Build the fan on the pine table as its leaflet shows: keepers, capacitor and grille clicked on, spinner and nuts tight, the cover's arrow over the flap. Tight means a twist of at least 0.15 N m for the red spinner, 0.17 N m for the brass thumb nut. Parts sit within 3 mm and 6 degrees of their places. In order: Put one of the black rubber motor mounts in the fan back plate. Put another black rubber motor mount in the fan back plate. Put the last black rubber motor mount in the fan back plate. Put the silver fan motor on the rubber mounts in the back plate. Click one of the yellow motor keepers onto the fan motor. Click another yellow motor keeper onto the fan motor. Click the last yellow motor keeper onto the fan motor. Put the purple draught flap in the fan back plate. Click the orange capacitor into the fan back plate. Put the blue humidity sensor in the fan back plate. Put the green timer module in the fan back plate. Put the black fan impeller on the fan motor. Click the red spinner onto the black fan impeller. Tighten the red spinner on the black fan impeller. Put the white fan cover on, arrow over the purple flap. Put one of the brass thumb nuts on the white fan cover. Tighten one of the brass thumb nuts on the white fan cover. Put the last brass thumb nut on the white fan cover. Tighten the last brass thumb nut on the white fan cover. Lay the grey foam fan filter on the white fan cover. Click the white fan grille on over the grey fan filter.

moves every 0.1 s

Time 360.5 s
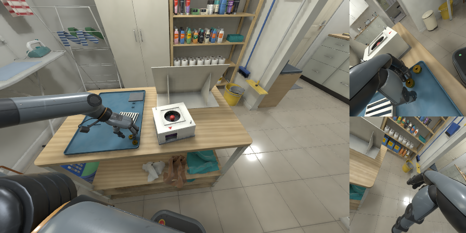C546 R623536282500600500525500597096t517487622i529606623m506607625r482607621e628560210 L443622334500600500401500488034t517479623i526428624m506429625r487460567e382533264 E515545

hold
L501499500m500499500
hold
Lm500501500
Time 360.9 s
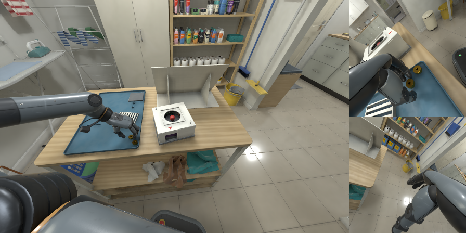C546 R623536282500600500525500597096t517487622i529606623m506607625r482607621e628560210 L443622334500600500401500488034t517479623i526428624m506428625r487460567e382533265 E515545

L503501500m500501500
L506503499
L504506499
L501507500
